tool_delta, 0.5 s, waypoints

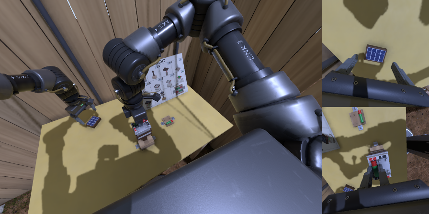R -95 412 255, 0 100 0, 49 0 -87, 18. L -442 539 378, 0 100 0, -29 0 -96, 96. Base. Camera 623, 0 77 64, 100 0 0

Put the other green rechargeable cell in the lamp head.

R544495466 L500500500 B500500500
